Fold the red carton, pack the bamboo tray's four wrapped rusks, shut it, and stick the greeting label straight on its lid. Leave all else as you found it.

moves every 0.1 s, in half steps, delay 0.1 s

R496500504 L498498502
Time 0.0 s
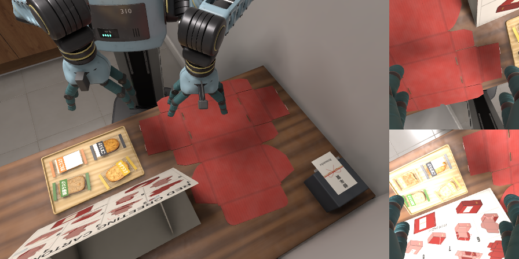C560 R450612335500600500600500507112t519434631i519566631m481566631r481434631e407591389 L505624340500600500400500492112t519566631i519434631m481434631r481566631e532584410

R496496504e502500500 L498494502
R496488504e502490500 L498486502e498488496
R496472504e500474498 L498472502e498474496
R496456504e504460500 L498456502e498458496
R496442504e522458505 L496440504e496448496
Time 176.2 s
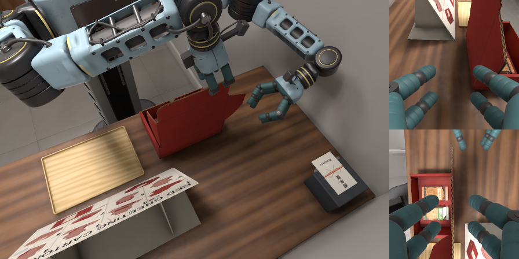C560 R513608347522597514546502411032t519476631i519524631m481524631r481476631e430579324 L551647353424553463455498589041t519529631i519471631m481471631r481528631e540612431

R496542504498500498500t500505500i500495500m500495500r500505500 L488498502496498502500e506498510
R496544504t500505500i500495500m500495500r500505500 L486498503496498502500
R494542504t500505500i500495500m500495500r500505500 L484498503
R494530504t500505500i500495500m500495500r500505500 L484498503498500504500
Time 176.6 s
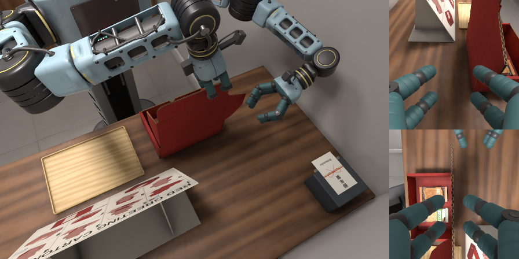C560 R513615348523597513546501411019t519483631i519518631m481518631r481482631e429582322 L549647353423552461454499589041t519529631i519471631m481471631r481528631e541612433

R496516502t500505500i500495500m500495500r500505500 L484498503498500504500
R496506500500498500500t500505500i500495500m500495500r500505500 L484498503496500504500
R498500500t500505500i500495500m500495500r500505500 L484498503496500504500
Rt500505500i500495500m500495500r500505500 L486500505
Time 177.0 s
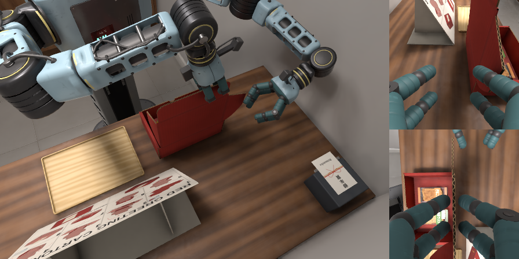C560 R513619348523597513546501411005t519490631i519511631m481512631r481489631e429584321 L547647353422549460454499589041t519529631i519471631m481471631r481528631e542613436

Rt500505500i500495500m500495500r500505500 L488500504
R496502500t500501500i500499500m500495500r500505500 L490500502500500502500
R496506500t500509496i500487494m500487494r500513494e498498500 L488498500498500502500
R496508500t500518489i500474484m500475484r500525484 L482498501498500504500t500500501
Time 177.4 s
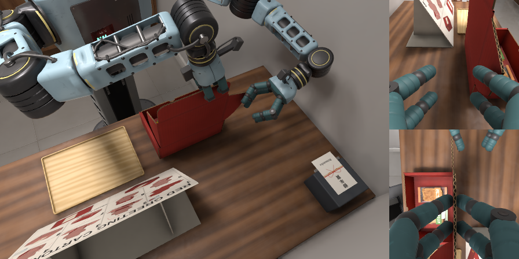C560 R513618348523597513546501411000t519492632i519509632m481508632r481492632e429584321 L546647354422548460454499589041t519529631i519471631m481471631r481528631e542613437

Rt500524484i500465474m500466474r500533474 L476500505498500504500
Rt500523485i500466475m500467475r500532475 L473500517496500506500e503522532
Rt500522486i500467476r500532477 L471500529496500508500
L465500535494500512500t500501500
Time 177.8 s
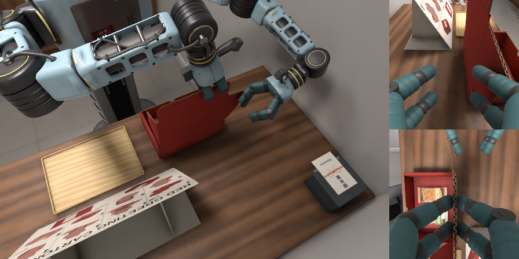C560 R513619348523597513546501411000t519495630i519507630m481506631r481494630e429583321 L543647355421545460454499589041t519528631i519471631m481471631r481528631e543615440

Rr500531477 L459500538493500514500
L449500532493500514500t500502500
L443502524492500512500t500503500
L440500510e495524536
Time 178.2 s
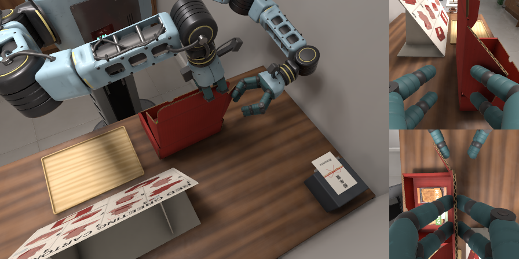C560 R513619348522597513547501412000t519494630i519507630m481507631r481494630e428583321 L536647360417537457454499589038t519526631i519471631m481471631r481528631e544619451

L442500500t500506501
L458498496t500507501
hold
Lt500504500
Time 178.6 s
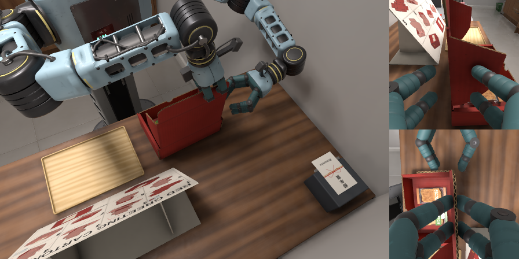C560 R513619348522597513547501412000t519494630i519507630m481507631r481494630e428583321 L529647361416534457454499589041t519529631i519471631m481471631r481528631e543622454

hold
hold
hold
L488500492t500496500i500505500m500505500r500496500
L479500485
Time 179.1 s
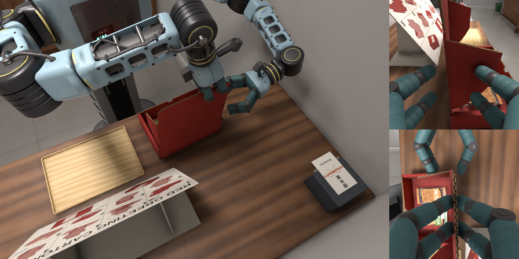C560 R513619348523597513547501412000t519494630i519507630m481507631r481495630e428583321 L528647361416534457454499589044t519532631i519472631m481471631r481528631e543622454

L473500479t500495500i500505500m500505500r500496500
L473500477t500495500i500505500m500505500r500496500
L473500477500498500500t500495500i500505500m500505500r500496500
L473498477t500501500i500505500m500505500r500496500
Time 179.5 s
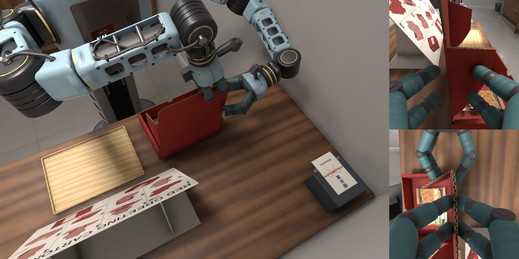C560 R513619348523597513547501412000t519494630i519507630m481507631r481495630e428583321 L525648358416534457454499589035t519529631i519477631m481477631r481524631e543622453

L471498475t500501500i500505500m500505500r500496500
L473498477i500505500m500505500r500496500
L479498483i500505500m500505500r500501500
Li500505500m500505500
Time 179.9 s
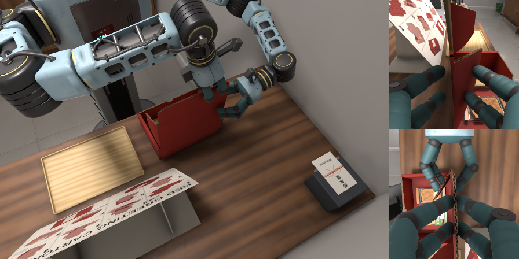C560 R513619348523597513547501412000t519494630i519507630m481507631r481495630e428583321 L520648354416534457454499589029t518528631i519484631m481483631r481521631e543623450

Li500505500m500505500
Li500505500m500505500r500500501
Li500505500m500505500
Rt500521488m500466475r500530479 L498500500i500505500m500505500
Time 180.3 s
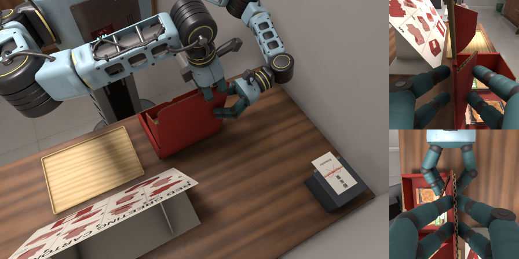C560 R513619348523597513547501412000t519494630i519507630m481507631r481495630e428583321 L520647353416534457454499589024t518528631i519489631m481488631r481523631e542623450

Li500505500m500505500r500499499
Li500502500m500505500r500499499
Lt500488497i500516491m500515492r500480493
Lt500476492i500531479m500529480r500464483
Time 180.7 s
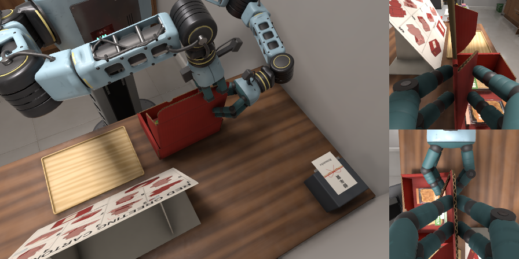C560 R513619348523597513547501412000t519494630i519507630m481507631r481495630e428583321 L520647353416534457454499589020t518528631i519492632m481494631r481524631e542623450

Lt500470486i500539466m500537467r500456472
Lt500480490i500534470m500532471r500462474
Rt500511494i500482490m500481489r500517491
R498500500t500500499i500499500m500499500r500499500
R498498498t500498500i500502500m500502500r500498500
R498496500t500497500i500504500m500504500r500497500
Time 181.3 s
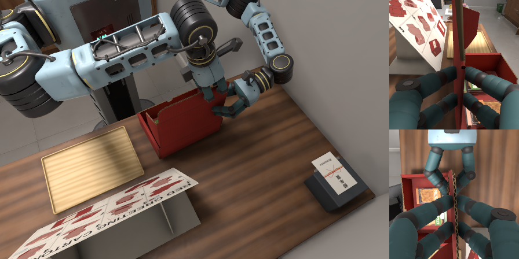C560 R513619348523597513547501412000t519493630i519507631m481507631r481493630e429583321 L519648353417534457454499589002t518516627i519498629m481500628r481516629e542624450

R498486500498500504500t500490500i500511500m500511500r500490500
R498470500494498510500t500476500i500523500m500522500r500475500
R502454494491494518500t500475499i500519500
R509442486487492527500t500487500r500486500
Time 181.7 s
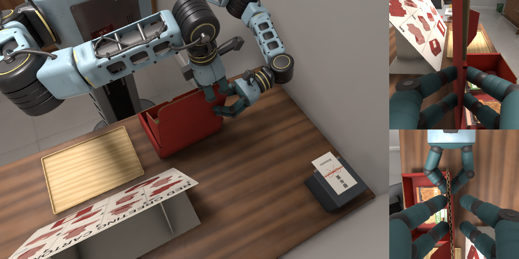C560 R513617348520597512547501412022t519480631i519518631m481518631r481482631e430582322 L520648353417534457454499589002t518516627i519498628m481500628r481516629e542623450

R519452471485492531500t500498501i500505500r500496500
R530474455485496529500
R528508453489498522500t500502500
R519538461
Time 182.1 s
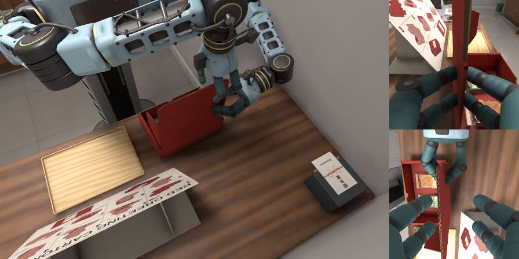C560 R516610344505600506550503413046t519468631i519530631m481531631r481469631e440577334 L520648353417534457454499589002t518516628i519498628m481500628r481516629e542623450

R502546488494500506500
R485534519
R472518543
R464510555e475494471
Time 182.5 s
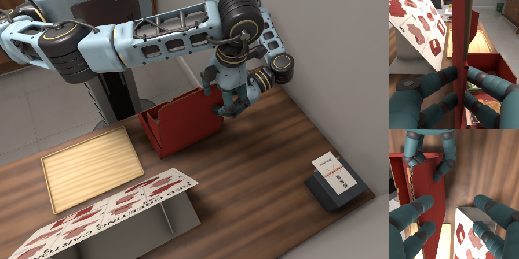C560 R518616341498600502550503413045t519469631i519530631m481531631r481469631e443580336 L520648353417534457454499589002t518517628i519499628m481500628r481516629e542623450

R460512560 Lt500481491i500532472
R462522557 Li500530474
R466532551t500498501r500498500
R472542543 Lt501477490i500527476r500464476
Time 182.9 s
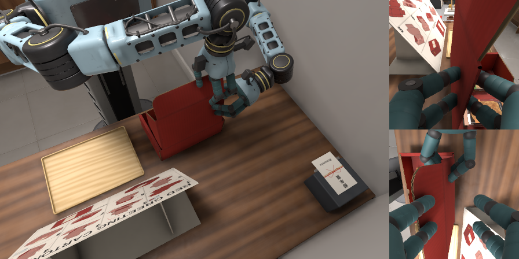C560 R513618349499600502550502413044t519471630i519530631m481531631r481471631e440579333 L519648354416534457454500589002t518520628i519502627m481499628r481515629e542623450

R479548531r500496501
R487552517t500496501
R492550506t500496501r500495501
R496544500t500496500
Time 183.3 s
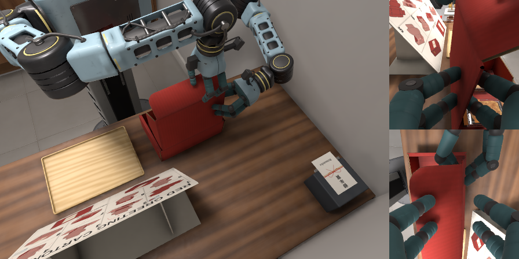C560 R509624355499600502550502413044t519471631i519530631m481531631r481471631e438582330 L520648354417534457454500589002t518520628i519502627m481499628r481515629e542624450

R498534498
R498526498
R498518498r500497500
Rt500501500
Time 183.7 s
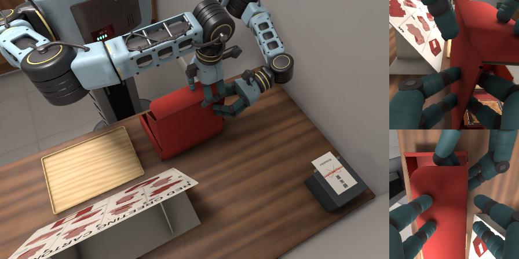C560 R509631355498600502550503413048t519467631i519530631m481531631r481469631e438585328 L520648353417534457454500589002t518520628i519502627m481499628r481515629e542623450

Rt500502500 Li500527477
Rt500501500i500499500m500498500r500500501
Rt500504499i500494499m500493499r500508499
Rt500501500i500501500m500501500r500502500
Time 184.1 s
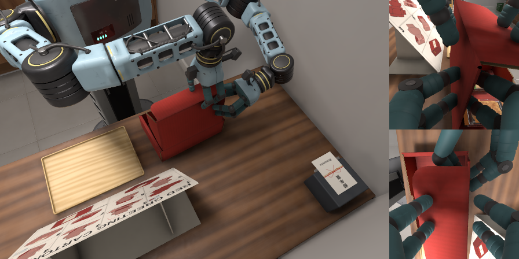C560 R509631355498600502550503413046t519468631i519530631m481530631r481467631e438585328 L520648353417534457454500589002t518519628i519501628m481499628r481515629e542623450

Rm500502500
Lt500482493i500524482m500527478r500469482
L496498504t500493498i500510494m500512493r500487495
R498502502498498498500t500500501 L496498506t500501500i500499500m500499500r500501500
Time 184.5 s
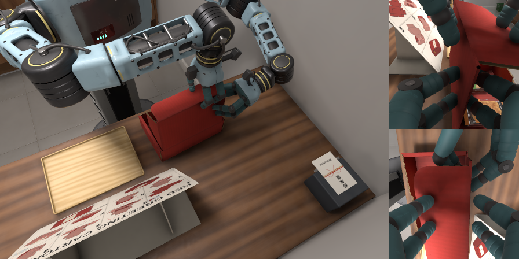C560 R509631355498600502550503413045t519469631i519530631m481531631r481468631e438585328 L520648353417534457454499589002t518519628i519501628m481499628r481515629e542623450

R498502504 L496498510t500503500i500497500m500497500r500503500
R498500506496498496500 L496498510t500504500i500496500m500496500r500505500
R498500506 L498498512t500513501i500475501m500476501r500513501
R500500506 L498498512t500515502i500469501m500472501
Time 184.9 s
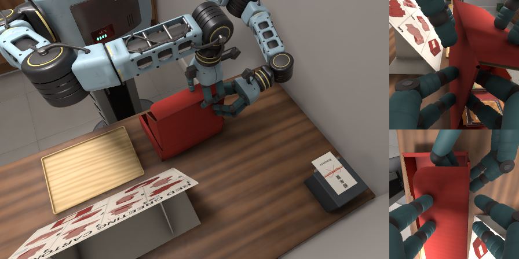C560 R509632356499600501551502414047t519468632i519531631m481531631r481469631e438585328 L520648355417534457454499589012t518524629i519496629m481493629r481520630e543623452

R500500504498500498500 L498498512t500515502i500477501m500478501r500507501
L500500510t501510502i500491501m500491501
L513500516m500499501
Rt500501499 L529500523
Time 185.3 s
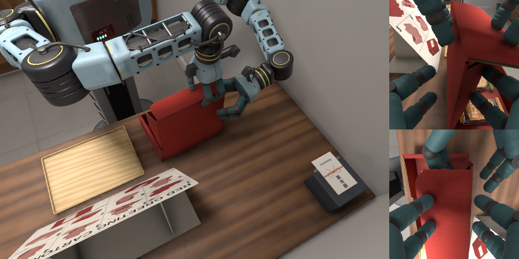C560 R509632357500600501551501414046t519469632i519531631m481531631r481469631e438585328 L520647356417534457454499589054t518541631i519471630m481470631r481529631e543623453

R498502498 L553498536t500499500m500501500e504488512
L574500543t500497500
L591506533502498490500t500494499
R498500498t500499500 L598514508503496480500t500491499
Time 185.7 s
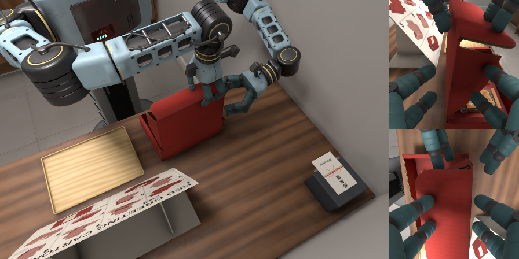C560 R509632357500600501551500414046t519469631i519531631m481531631r481468631e438585328 L529648362417534457454499589053t519541632i519471631m481471631r481529631e543622455

L593528468507492466500t500490500
Rr500501500 L578544433510490456500t500492500
L543566418516490457500
L505586418521492467500
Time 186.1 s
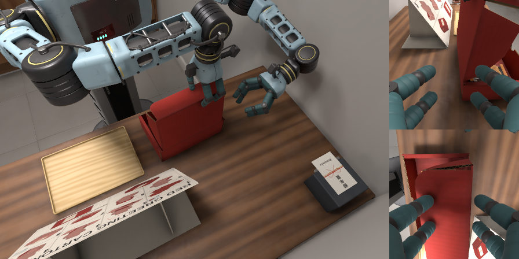C560 R509632357500600500551500414046t519469631i519531631m481531631r481468631e438585328 L543652359424547455451504587043t519531631i519471631m481471631r481529631e543620448

L467596425521494477500e477512419
Rr500502499 L441596432519496485500e473516431
L424582437514498487500
Rr500502500 L412566441510498490500
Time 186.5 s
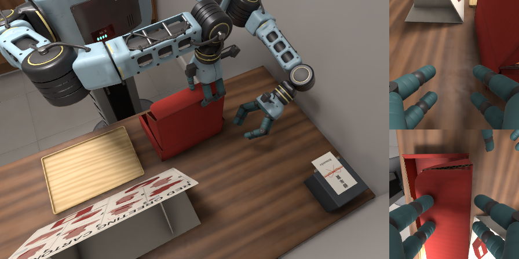C560 R509632357500600500551500414046t519469631i519531631m481531631r481468631e438585328 L540669345433563460449501586042t519529631i519471631m481471631r481529631e539622432

Rr500502500 L406552446506500492500
L404544452504500492500
Rt500500501 L419534467
L435524482
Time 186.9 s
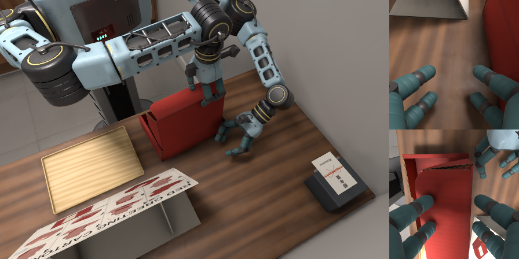C560 R509632357500600501551500414046t519469631i519531631m481531631r481469631e438585328 L526678337436567462449500586042t519529631i519471631m481471631r481529631e536625428

Rr500502501 L460512496
Rt500501500r500500501
hold
hold
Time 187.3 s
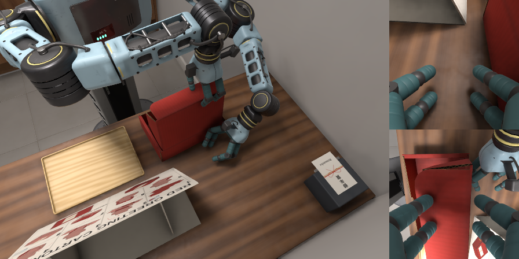C560 R509632357500600501551501414047t519468631i519531631m481531631r481470631e438585328 L520680335437568462449500586042t519529631i519471631m481471631r481529631e536626429

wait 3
L500500500
hold
Rr500500499
hold
hold
R489512514e498500498 L496500502
R477526531498498500500e496502496 L496500504
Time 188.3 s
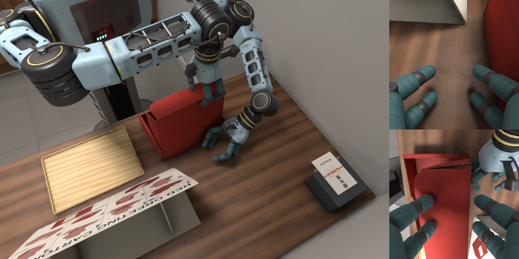C560 R509632357500600501551500414046t519469631i519531631m481531631r481469631e438585328 L520680335437568462449500586042t519529631i519471631m481471631r481529631e536626429

R470540543r500500501e494508492 L496498504502498500500
R466548547496498498500e498510494
R464554551484500489500
R462560555467500479500
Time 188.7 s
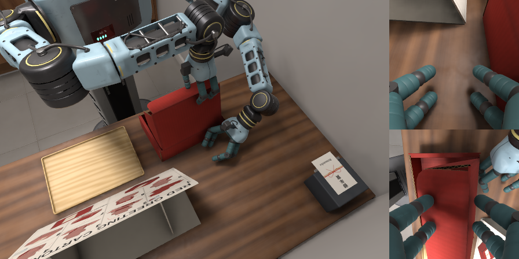C560 R505638364501600499552499414046t519469631i519531631m481531631r481469631e437585327 L520680336437568462448500585042t519529631i519471631m481471631r481529631e536626429

R466564553455500472500
R470566549449500470500
R475564539451500472500
R479560531455500474500 L498500500
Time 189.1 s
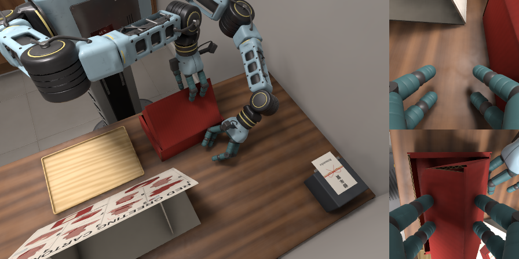C560 R500647371513597478550474417046t519469631i519531631m481531631r481469631e439583330 L519680336437568462448499585042t519529631i519471631m481471631r481529631e536626429

R485554523461500475500
R487548519465498477500 Lr500501500
R490534512475498483500r500501499 Lr500501501
Re515496525 Lr500502501
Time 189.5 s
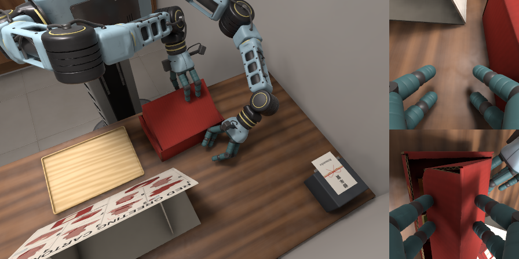C560 R498656375526586456544449426047t519469631i519531631m481531631r481468631e446581339 L520680336437568462448499586042t519529631i519471631m481471631r481528631e536626429

Rt499500499
R498502498i500499500r500501500
hold
Rt500501500
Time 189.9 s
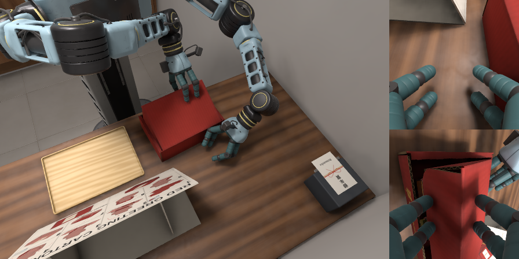C560 R498658376530582451542443430047t518468630i519532631m481532631r481468631e447581342 L520680336437568462448499586042t519529631i519471631m481471631r481530632e536626429

R498504498506500504500m500499500
R498510498514500509500 Lr500500499
R498514498527500517500t500501501
R498516500541500524500
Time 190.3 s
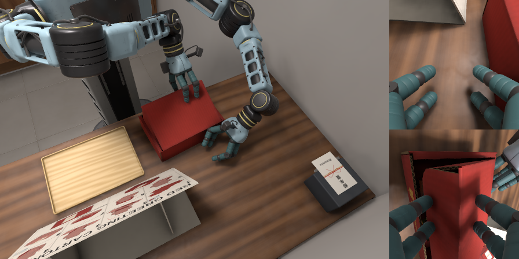C560 R498659376528585455544447427048t518468631i519532631m481532631r481468631e447581341 L520680336437568462448499586042t519529631i519471631m481471631r481529631e536626429

R498516500551500530500t501502500i500498500r500503500
R500516498555500532500t501503500
R498516498551500530500r500503500 Lr500502500
R496516502545500526500t500502500r500503500
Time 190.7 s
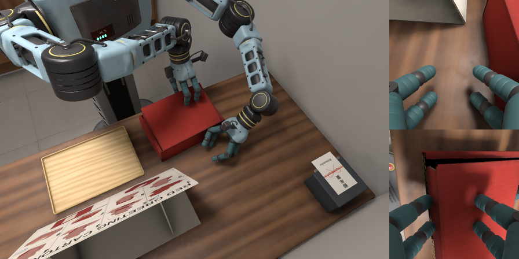C560 R497661376513597479550475417046t519469631i519531631m481531631r481469631e443587333 L520680336437568462448499586042t519529631i519471631m481471631r481529631e536626429

R494518506535500521500m500499501r500501500
R492520508527500515500r500501500
R492520508516500509500t500499500
R494520506m500499500r500499500
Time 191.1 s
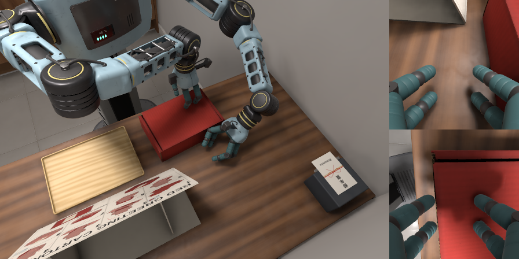C560 R496665378501600498552498415044t519470631i519530631m481533632r481470631e441595328 L520680336437568462448499585042t519529631i519471631m481471631r481529631e536626429

R496516504i500501500m500498499 Lr500500501
Re502502502
Rm500497499 Lr500499500
R498504500
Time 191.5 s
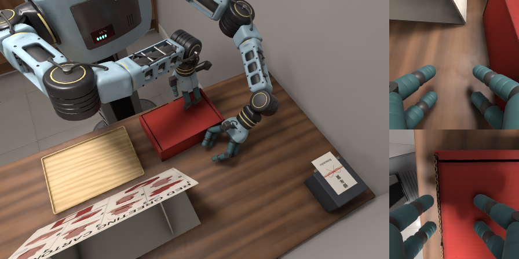C560 R496666378500600499552499414045t519469631i519531631m481532631r481469631e441596328 L520680336437568462448499585042t519529631i519471631m481471631r481530631e536626429

hold
Rm500498500
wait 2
R496492498t500512500i500489501m500488501r500512500 L502482494t500495500i500505500m500505500r500495500
R492480494 L508462490500500498500e504478488
R490464488t500513500i500488500m500488500r500512500 L522438497502500494500t500495500i500505500m500505500r500495500e512460494
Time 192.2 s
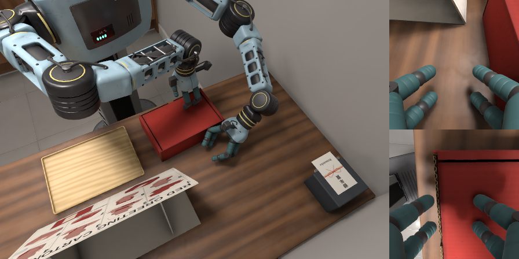C560 R496666378500600499552499414035t519475631i519526631m481525631r481474631e440595328 L520679335437568462448499585037t519526631i519473631m481473631r481527631e536625429

R485450483t500506500m500494500r500505500 L537420513506500488500t500495500i500505500m500505500r500495500
R477444471t500505500i500494500m500494500r500505500 L555406530509500480500t499500500i500501500m500501500r500499500
R468444457t500504499i500495499m500495499r500505499 L569404537509498474500t500493498i500512497m500512497r500488497
R456458438t500510496i500486494m500486494r500515494 L591416533503494464500t500498500i500502500m500503500r500498500
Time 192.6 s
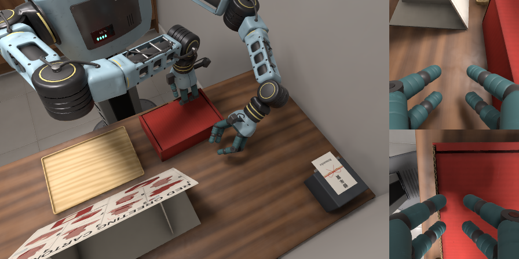C560 R494659375500600500552500414016t519485631i519517631m481516631r481483631e436591324 L527667337442574464448501585028t519522631i519478631m481478631r481522631e540616432

R447472422t500501500i500498500m500499500r500502500 L613432518494490454500t500493498i500511497m500511497r500489497
R441484414t500498501e418490449 L630450503486486444500t500501501i500497501m500497501r500503501
R439490410 L640462493480484439500
R438492408 L646470489476484435500e509468522
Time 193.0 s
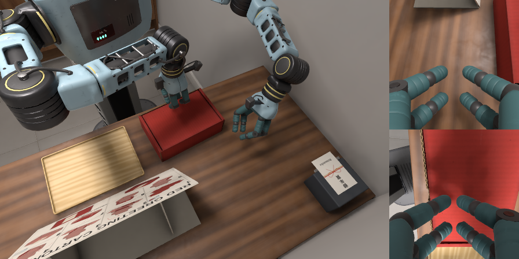C560 R487654364501600500552500414008t519488630i519512630m481512630r481489630e427590317 L543657340461583460446514583016t519517630i519485629m481485629r481515629e542610436

R438492408t500499500 L648474486473484433500
R438492408 L648476484473484433500
R439494410 L648478484471484433500
R443494414 L647486482469482433500
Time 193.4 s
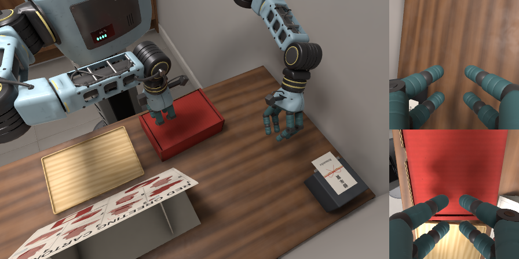C560 R476653347501600500552500414011t519486631i519514631m481514631r481486631e407590309 L571652337500584445450548573023t519520631i519480631m481480631r481520631e544605439

R447494422 L642500485467482433500
R453494432 L614534486464484441500
R460494441 L578566489464490451500e496546506
R468496455 L540576492469494467500e494548506
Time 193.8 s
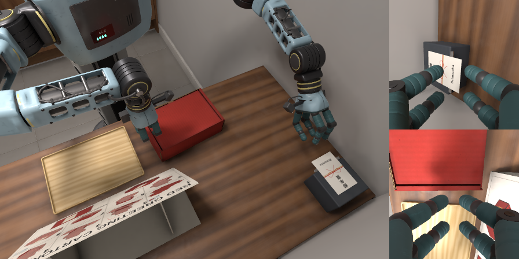C560 R468652334501600500552500414011t519486631i519514631m481514631r481486631e395592307 L594653334533567433465574558023t519520631i519480631m481480631r481520631e544609441

R475496467 L514568497475498479500e496542500
R483498481 L500546498
hold
hold
